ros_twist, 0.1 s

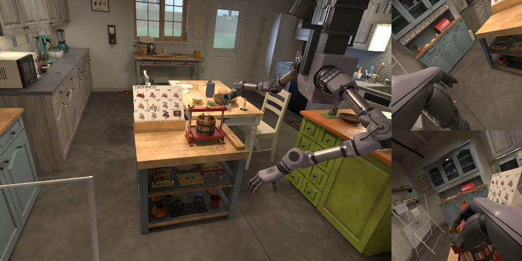R 488 -409 1057, 0 91 -42, 97 10 22, 1, tips 15 34 124, 21 57 126, 5 45 63, -12 43 56, -28 40 51. L 331 482 951, 0 0 -100, -100 0 0, 96, tips 15 12 123, 26 -105 124, 5 -106 125, -16 -106 122, -40 -102 103. Base. Camera 627 1383 1653, 4 -90 -43, -99 -8 7

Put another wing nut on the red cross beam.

right_twist: {linear: {x: 0.000, y: -0.001, z: -0.014}, angular: {x: 0.00, y: 0.00, z: 0.00}}
right_gripper: {position: 0.000}
right_thumb: {thumb_x: 0.000, thumb_y: 0.000, thumb_z: 0.000}
right_index: {index_x: 0.000, index_y: 0.000, index_z: 0.000}
right_middle: {middle_x: 0.000, middle_y: 0.000, middle_z: 0.000}
right_ring: {ring_x: 0.000, ring_y: 0.000, ring_z: 0.000}
right_little: {little_x: 0.000, little_y: 0.000, little_z: 0.000}
left_twist: {linear: {x: 0.000, y: 0.000, z: 0.000}, angular: {x: 0.00, y: 0.00, z: 0.00}}
left_gripper: {position: 0.096}
left_thumb: {thumb_x: 0.000, thumb_y: 0.000, thumb_z: 0.000}
left_index: {index_x: 0.000, index_y: 0.000, index_z: 0.000}
left_middle: {middle_x: 0.000, middle_y: 0.000, middle_z: 0.000}
left_ring: {ring_x: 0.000, ring_y: 0.000, ring_z: 0.000}
left_little: {little_x: 0.000, little_y: 0.000, little_z: 0.000}
cmd_vel: {linear: {x: 0.000, y: 0.000}, angular: {z: 0.00}}
